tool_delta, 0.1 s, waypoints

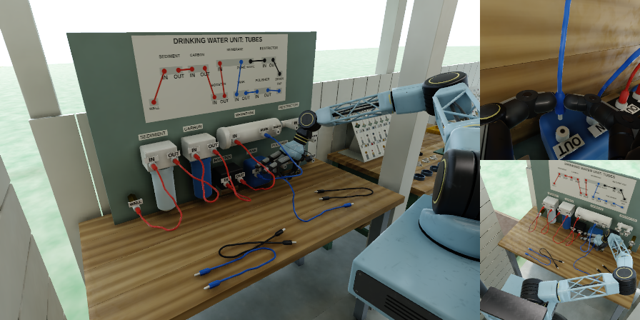R 167 554 1082, -45 88 -16, -77 -48 -42, 8, tips 0 -17 156, 30 127 155, 0 14 159, -30 124 158. Base. Camera 636, -1 39 92, 100 3 0

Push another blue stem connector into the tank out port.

R491504503499501500492t500514492i500501499m500477486r500501500 B500500500
